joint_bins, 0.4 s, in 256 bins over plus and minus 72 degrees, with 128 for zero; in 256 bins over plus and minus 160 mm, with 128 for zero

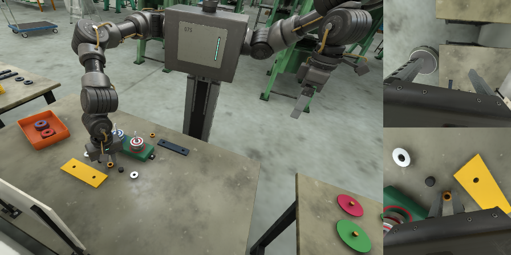R joints 94 11 -126 64 -59 18 -86, 630 -187 13, 0 0 -100, 80 -60 0, 21. L joints 152 45 -138 113 -77 37 -142, 440 389 338, 0 0 -100, 96 -28 0, 110. Torso joints 708. Base. Camera 981 189 612, -74 -16 -65, -29 95 10

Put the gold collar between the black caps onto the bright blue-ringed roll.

140 136 133 146 121 127 134 0 128 128 128 128 128 128 128 255 128 128 128 128
